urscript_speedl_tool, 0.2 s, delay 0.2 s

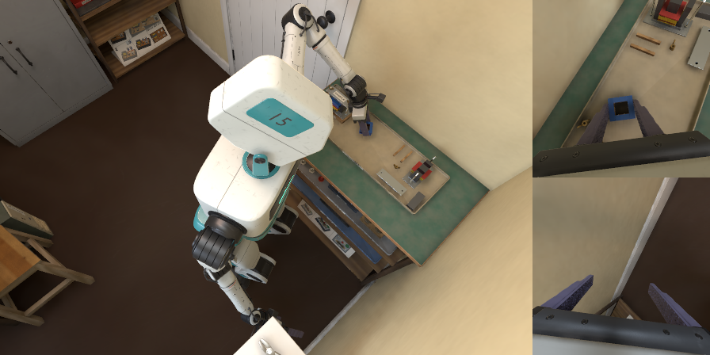R 103 1627 11, 62 77 -15, -65 61 44, 128. L 422 1217 774, 39 92 -8, -22 0 -98, 55. Base. Camera 2038, 0 91 41, 100 0 0

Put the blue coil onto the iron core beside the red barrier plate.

speedl(in_tool([0.000, 0.000, 0.000, 0.00, 0.00, 0.00]), a=5) # right
rq_move(0) # right
speedl(in_tool([0.113, 0.080, -0.006, 0.16, 0.03, -0.39]), a=5) # left
rq_move(162) # left
set_base([0.000, 0.000, 0.00])
